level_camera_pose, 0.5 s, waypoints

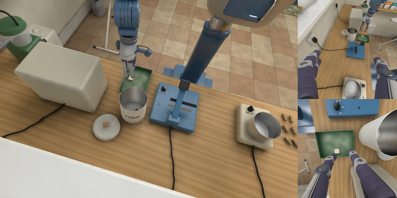R -28 531 408, 3 100 -9, -27 -8 -96, 34, tips 0 -37 156, 12 11 156, -12 17 157. L 410 264 158, -73 67 13, 15 -3 99, 126, tips 0 75 145, 12 -74 147, -12 -74 147. Camera 667, 8 88 46, 100 -9 0
R493633352503600491473492404034t500500500i500500500m500500500 L603566290427567513515497599126t500500500i500500500m500500500

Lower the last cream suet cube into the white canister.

R492649361499600497474496403037t500496500i500505502 L603566289427567512514498599126
